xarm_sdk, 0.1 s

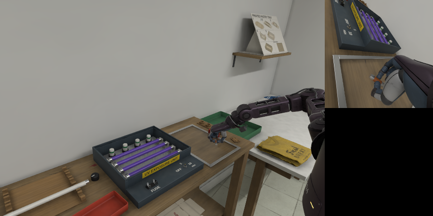R 409 -408 63, 7 0 -100, 97 23 7, 1, tips 14 28 90, 16 46 91, 5 37 54, -8 35 49, -18 34 44. Base. Camera 307 511 591, 36 -85 -38, -91 -40 4
arm.set_servo_cartesian([409.2, -407.8, 62.7, 176.0, 1.1, 103.0])
arm.set_gripper_position(11)
arm.move_thumb(14.5, 27.9, 89.9)
arm.move_index(16.1, 45.6, 91.4)
arm.move_middle(5.2, 37.5, 53.7)
arm.move_ring(-8.2, 34.5, 48.8)
arm.move_little(-18.0, 34.4, 43.9)
base.move(0.0, 0.0, 0.0)

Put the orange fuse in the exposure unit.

arm.set_servo_cartesian([433.1, -356.4, 62.4, 175.2, 1.0, 96.5])
arm.set_gripper_position(1)
arm.move_thumb(14.7, 31.0, 88.7)
arm.move_index(16.3, 42.0, 89.4)
arm.move_middle(5.2, 37.0, 54.4)
arm.move_ring(-8.3, 34.6, 48.8)
arm.move_little(-17.7, 34.4, 43.7)
base.move(0.2, -0.1, 0.0)
